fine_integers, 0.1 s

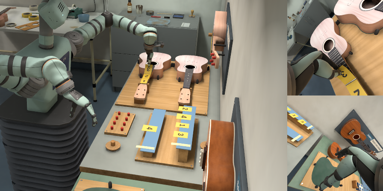R 382 -434 287, 0 0 -100, 97 -25 0, 81, tips 13 -10 103, 18 89 104, 3 90 105. L 449 464 111, -2 -40 -92, 16 -91 39, 0, tips 13 -32 105, 15 -42 105, 5 -37 58. Base. Camera 779 -1356 934, -17 86 -49, 98 20 2
38173,-43357,28686,24878,19176,37,8060,1263,-1034,10330,1782,8898,10428,341,8962,10528,44906,46402,11051,27266,2183,-666,0,1332,-3239,10456,1457,-4217,10528,531,-3659,5835,0,0,0

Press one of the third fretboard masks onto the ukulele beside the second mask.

38105,-43310,28735,24877,19174,57,8060,1258,-1031,10331,1785,8896,10429,337,8961,10529,44778,46814,10026,28836,2332,-541,49,1464,-3631,10353,1494,-3909,10449,528,-3654,5876,6,-3,-1
